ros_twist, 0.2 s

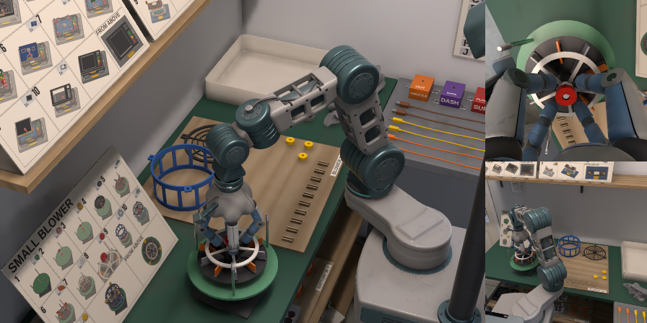R 443 180 1013, 0 0 -100, 46 -89 0, 43, tips 0 -31 158, 31 0 158, 0 31 157, -31 0 157. Base. Camera -26 1258 2218, 29 -71 -64, -93 -36 -2

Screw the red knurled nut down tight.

twist: {linear: {x: 0.000, y: 0.000, z: 0.000}, angular: {x: 0.01, y: 0.00, z: 1.98}}
gripper: {position: 0.044}
thumb: {thumb_x: 0.000, thumb_y: 0.000, thumb_z: 0.000}
index: {index_x: 0.000, index_y: 0.000, index_z: 0.000}
middle: {middle_x: 0.000, middle_y: 0.000, middle_z: 0.000}
ring: {ring_x: 0.000, ring_y: 0.000, ring_z: 0.000}
cmd_vel: {linear: {x: 0.000, y: 0.000}, angular: {z: 0.00}}
